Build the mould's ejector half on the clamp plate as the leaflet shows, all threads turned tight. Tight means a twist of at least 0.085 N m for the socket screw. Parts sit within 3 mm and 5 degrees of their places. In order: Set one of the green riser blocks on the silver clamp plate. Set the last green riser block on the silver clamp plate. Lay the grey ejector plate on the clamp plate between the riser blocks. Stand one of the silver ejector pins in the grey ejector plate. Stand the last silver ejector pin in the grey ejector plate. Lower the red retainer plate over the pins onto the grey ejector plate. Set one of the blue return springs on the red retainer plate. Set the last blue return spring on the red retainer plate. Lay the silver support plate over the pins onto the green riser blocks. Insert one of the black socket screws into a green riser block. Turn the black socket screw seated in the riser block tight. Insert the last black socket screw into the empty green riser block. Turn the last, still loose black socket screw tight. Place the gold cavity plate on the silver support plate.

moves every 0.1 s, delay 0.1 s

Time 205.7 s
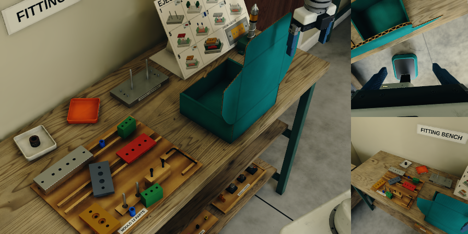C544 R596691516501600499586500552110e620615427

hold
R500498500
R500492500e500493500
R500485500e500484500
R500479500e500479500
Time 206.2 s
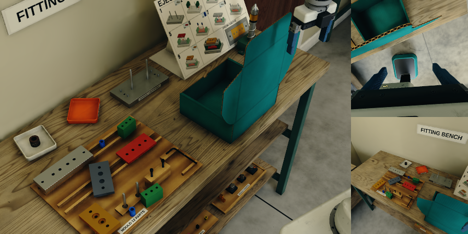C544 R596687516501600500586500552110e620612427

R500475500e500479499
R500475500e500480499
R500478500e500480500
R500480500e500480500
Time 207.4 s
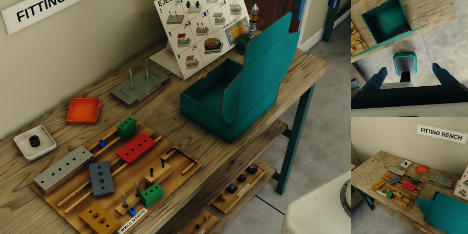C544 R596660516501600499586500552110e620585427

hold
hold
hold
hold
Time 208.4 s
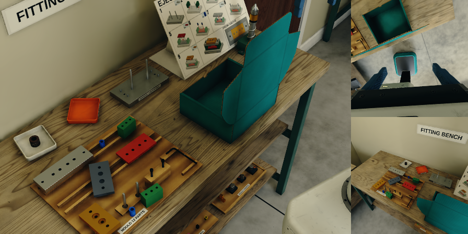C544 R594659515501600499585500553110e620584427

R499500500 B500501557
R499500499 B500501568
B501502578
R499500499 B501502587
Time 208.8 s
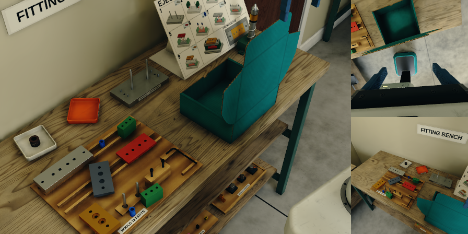C544 R581659510501600500577500563110e616584425

B501503595
R500500500 B501503603
R501499500 B502505608
B502506611
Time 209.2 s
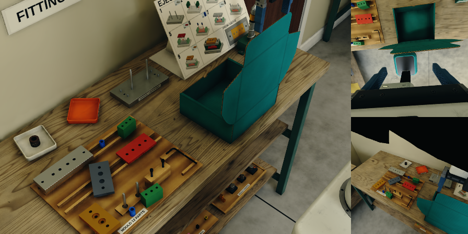C544 R560659497500600500563500578110e610584422

B499504613
B499507613
B503512599
B500509592
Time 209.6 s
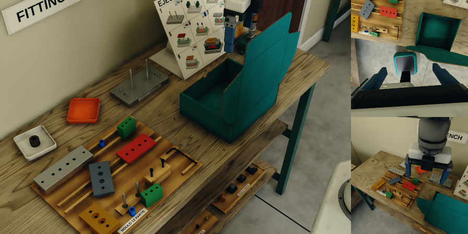C544 R536659474500600500540500592110e605584415

B498507591
B500512585
B500515579
B499512576
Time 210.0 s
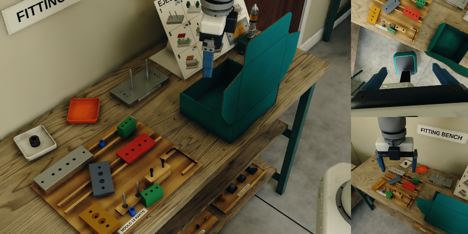C544 R521659453501600500520500598110e603584411

B501513575
B504517559
B503515546
B502514537
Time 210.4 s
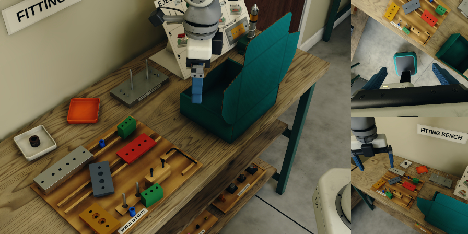C544 R513660433501600501503499600110e601584407

R506498507 B503516525
hold
R497501499 B505516503
B511516496
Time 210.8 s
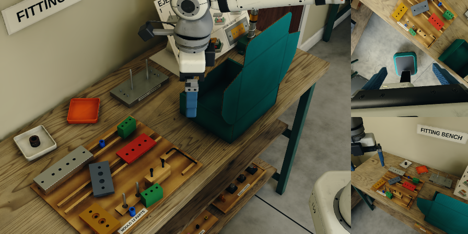C544 R511660428501600501498499600110e600584405

B520516483
B528515468
B534514457
B539512446
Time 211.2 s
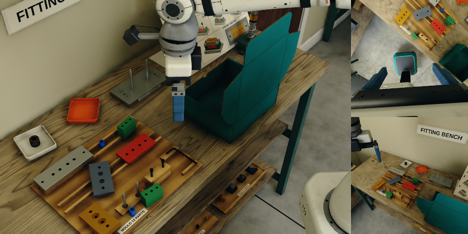C544 R501659426501600500496500600110e588584405

B544510438
R500500500 B547509432
R499501502 B549507429
B548506428
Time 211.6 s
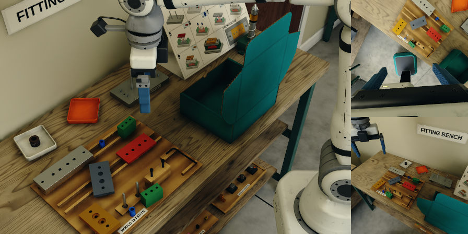C544 R485659434501600500503500600110e570584407

B547503428
B543502429
B539500433
B533499441
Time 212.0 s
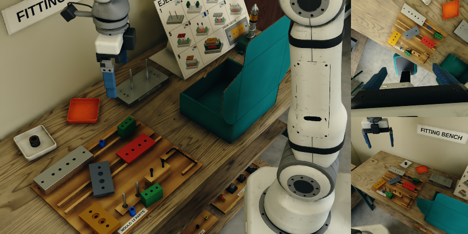C544 R469660446501600500512500599110e552584411

B526498451
B519497462
hold
R500500499
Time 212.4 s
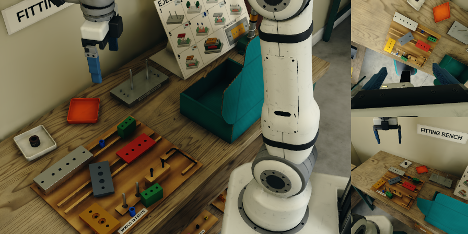C544 R464659457501600500521500598110e545584413

R501499498
hold
R500500500
hold
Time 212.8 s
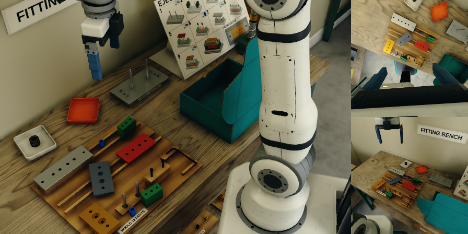C544 R464659457501600500522500598110e545584413

hold
hold
hold
R503510497500502500462 B500500500
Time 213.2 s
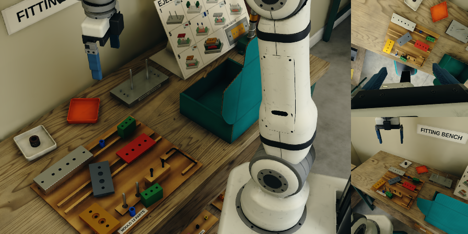C544 R465659458501600500522500598110e545584413

R507522494500505500500
R511534491500508500500
R512542489500510500500
R513545487500511500500
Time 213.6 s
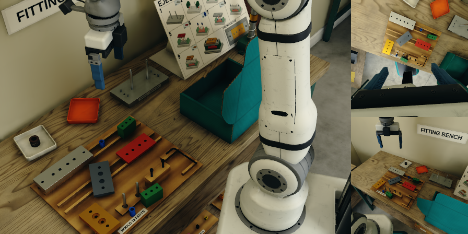C544 R468671455501600500531500595095e546584413

R513545487500511500500
R514546487500511500500
R514546487500511500500
R513546487500511500500
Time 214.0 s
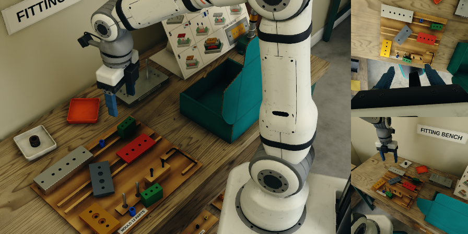C544 R474691449501600500546499589072e544584413

R513545488500510501500
R514545488500510501500
R514546487500511500500
R513546487500511500500
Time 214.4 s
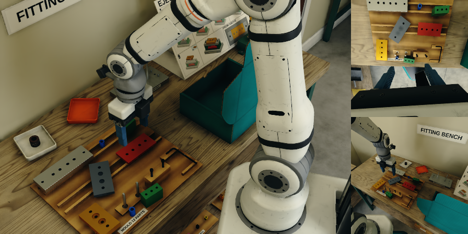C544 R480711443500600500560500580072e537586416

R513546488500511500500
R514545488500511500500
R513543488499510500500
R510535490499508500500
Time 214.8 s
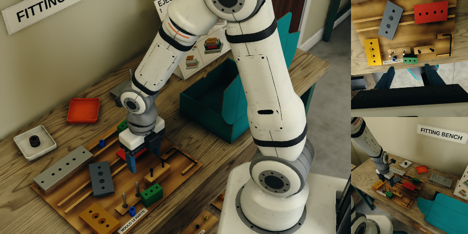C544 R486731438501600500572499569072e524591421

R508525493500506500500
R505512497
R502503499
R500500500
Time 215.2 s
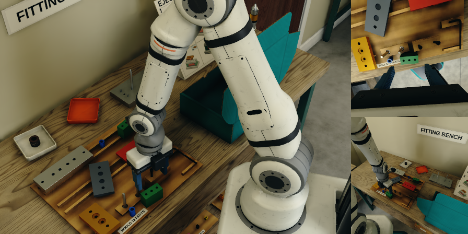C544 R489740435501600500577500564072e518594423

hold
R500502500
R499513501
R499525501
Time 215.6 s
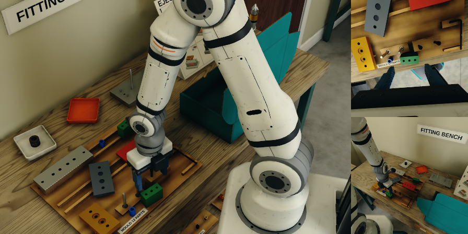C544 R489743435501600500577500564072e515595424

R498533501
R499534501
R500527500501499501500
R500518500
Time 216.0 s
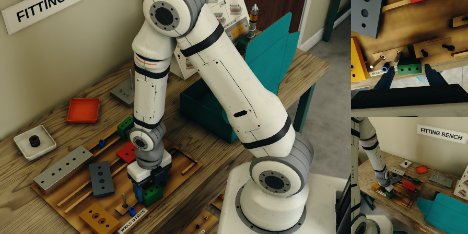C544 R489756436500600500577500564072e502605430

R501508500500500500500
hold
hold
R500500500500500500460
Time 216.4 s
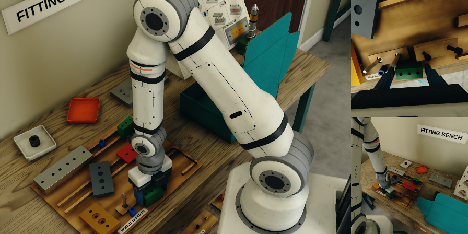C544 R489758436500600500577500564072e500607431

R500500500500500500460
R500500500500500500460
R500499500500500500460
R500500500500500500460
